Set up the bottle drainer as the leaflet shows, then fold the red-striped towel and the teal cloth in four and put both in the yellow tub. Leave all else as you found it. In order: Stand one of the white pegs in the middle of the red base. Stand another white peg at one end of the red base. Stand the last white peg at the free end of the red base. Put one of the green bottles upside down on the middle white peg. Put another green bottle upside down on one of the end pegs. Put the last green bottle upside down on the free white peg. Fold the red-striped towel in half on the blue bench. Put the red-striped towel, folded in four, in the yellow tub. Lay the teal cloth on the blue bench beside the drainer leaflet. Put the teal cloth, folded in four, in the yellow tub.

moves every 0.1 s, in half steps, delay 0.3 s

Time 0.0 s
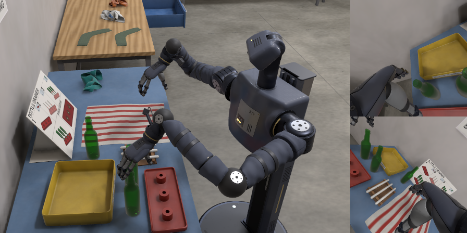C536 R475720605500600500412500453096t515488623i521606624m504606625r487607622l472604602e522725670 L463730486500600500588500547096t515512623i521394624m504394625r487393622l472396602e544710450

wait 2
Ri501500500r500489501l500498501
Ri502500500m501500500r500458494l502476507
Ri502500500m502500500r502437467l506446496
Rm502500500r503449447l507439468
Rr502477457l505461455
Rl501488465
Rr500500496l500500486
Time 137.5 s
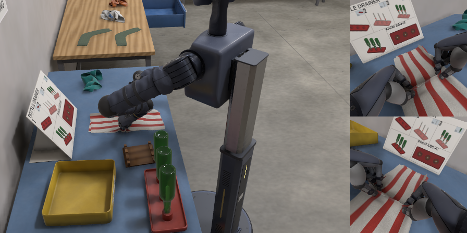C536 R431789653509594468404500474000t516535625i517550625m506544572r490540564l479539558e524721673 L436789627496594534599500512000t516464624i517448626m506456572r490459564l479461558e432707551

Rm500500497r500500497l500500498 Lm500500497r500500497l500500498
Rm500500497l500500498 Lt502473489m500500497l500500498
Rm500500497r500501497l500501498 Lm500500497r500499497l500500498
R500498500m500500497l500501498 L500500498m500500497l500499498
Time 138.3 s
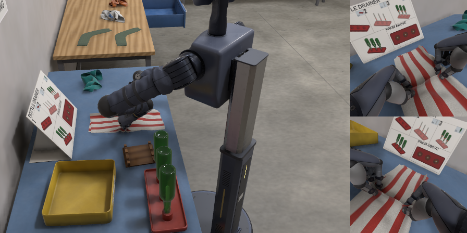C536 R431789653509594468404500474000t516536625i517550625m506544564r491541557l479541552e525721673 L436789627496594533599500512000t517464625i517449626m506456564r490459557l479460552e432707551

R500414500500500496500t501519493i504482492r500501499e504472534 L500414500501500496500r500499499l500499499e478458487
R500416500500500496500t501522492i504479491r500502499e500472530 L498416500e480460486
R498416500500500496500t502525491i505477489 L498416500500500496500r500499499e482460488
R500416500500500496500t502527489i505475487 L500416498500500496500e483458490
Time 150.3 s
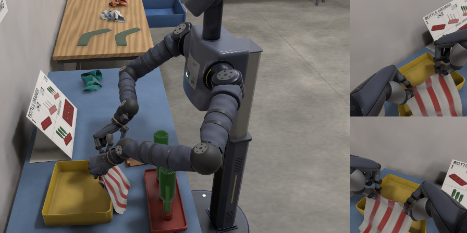C536 R425748522497591458401493492000t511537624i517550625m506545562r490543556l478542551e444712625 L427748496495597525600506499000t516463624i517449626m506455563r490457556l478458551e520678442

R445544497499500510500 L447544494499500510500
R445544497501500510500 L445544495501500512500
R447546496501502510500 L445544495501500512500
R447544494501502510500e503504477 L445544493501500510500
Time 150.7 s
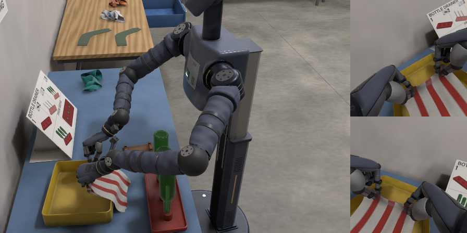C536 R412758521491590458401486492000t511537624i517550625m506545562r490543556l478542551e444712624 L415758495488596525599513499000t516463624i517449626m506455563r490457556l478458551e512684447

R447542496501500510500e503502475 L447542494501500510500
R449536496501500510500e507504475 L449538494501498510500
R455532497501502508500e507504473 L455534495501500510500
R459528497501502508500e506502471 L459530495501500508500
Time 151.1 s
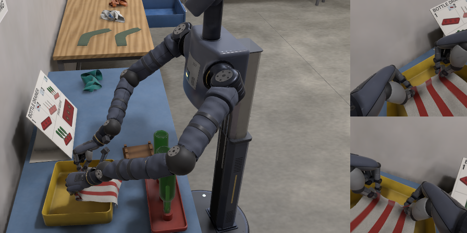C536 R400768519484590460403479492000t511537624i517550625m506545562r490543556l478542551e446714620 L402768494481594527598520499000t516463624i517449626m506455563r490457556l478458551e503690454

R459526497501502510500 L457528495501500508500
R459528497501502508500 L457528495501500508500
R463526496501502508500 L461526495501500508500
R469520498501500508500 L467520496501500508500
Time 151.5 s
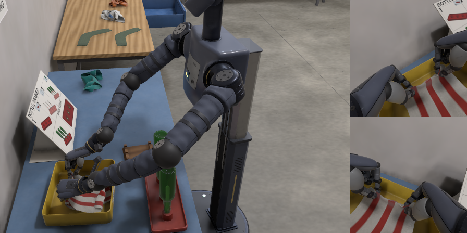C536 R390775519478589461404473492000t511537624i517550625m506545562r490543556l478542551e447714614 L392775493475593528596526499000t516463624i517449626m506455563r490457556l478458551e492692463

R484512498 L482512498
hold
R500498500500502500500t506524491i504475488
Rt506517494i503483492
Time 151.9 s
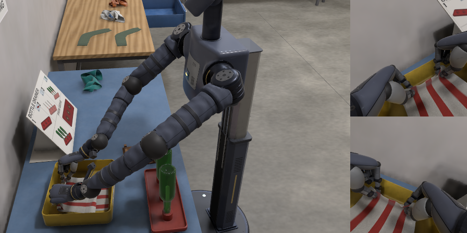C536 R382781518473588462406468492000t511537624i517550625m506545562r490543556l478542551e450715607 L384780492470591529595532499000t516463624i517449626m506455563r490457556l478458551e482694475

Rt505514496i502485494
R502498500 L502498500
R510484501500500498500t505514496 L510486501500498498500
R520468502500500496500 L520468502500498496500
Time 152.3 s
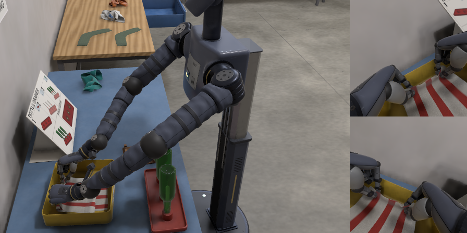C536 R382781518473588462406468493000t511537624i517550625m506545562r490543556l478542551e450715605 L384780492470591529595532499000t516463624i517449626m506455563r490457556l478458551e481694477

R531452502499500494500e481488539 L531452502499500494500
R537446504499498492500e479484541 L537444504499500494500
R539444503499498492500t503516495i499485494e480484537 L541442505499500492500
R539446503499500492500t503519494i499483492e484486532 L543444505499500492500
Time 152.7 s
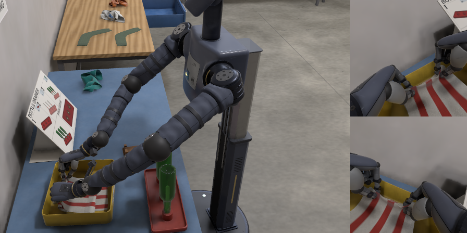C536 R385776518475589462405470493000t513536625i521549625m506545562r490543556l478542551e449715609 L387776492471592528595530500000t516463624i517449626m506455563r490457556l478458551e484692471

R541448503499500492500t504521492i501480490e487488528 L541446505499500492500
R543448505499500492500t506523491i504477488e489488526 L543448503499500492500
R545448505499500490500t506525490i504474487e489488522 L545448505499500492500
R543450505499500490500t507527488i505472485e490488517 L547450504499500490500e528458468
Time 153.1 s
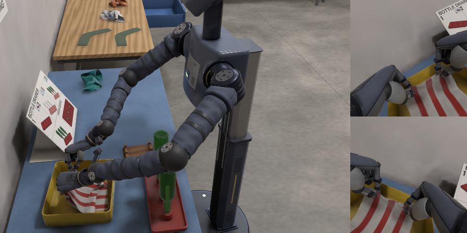C536 R394764519480590461403475493000t511537625i518550625m506545562r490543556l478542551e444711617 L396764493476593527597524500000t516463624i517449626m506455563r490457556l478458551e497690458

R543450503499498490500e492488515 L547450504499500490500e525454473
R543452503499498492500t506525490i504476487e491488511 L545452503499500490500e527462476
R539458503499500492500t506517494i503483492 L539460503501500490500
R531466502499500494500t505514496i502486494 L531468502501500492500
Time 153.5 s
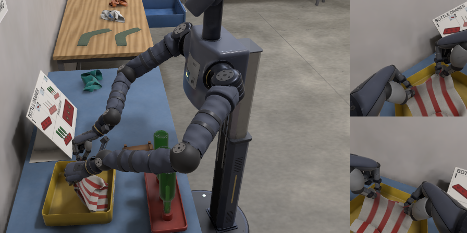C536 R404752520486590460402482493000t511537624i517549625m506545562r490543556l478542551e442709622 L406752494482595526598519500000t516463624i517449626m506455563r490457556l478458551e506684450

R516482502500500496500 L518484502
hold
R500500500
hold
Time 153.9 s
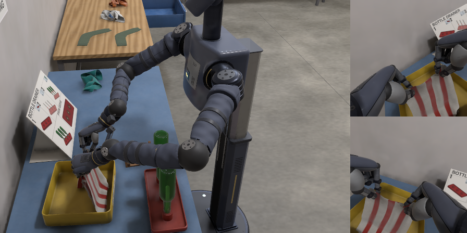C536 R412744520490591459401486493000t511537624i518550625m506545562r490543556l478542551e441707623 L414744495487596525599513500000t516463624i517449626m506455563r490457556l478458551e511678446

hold
hold
L500498500
hold
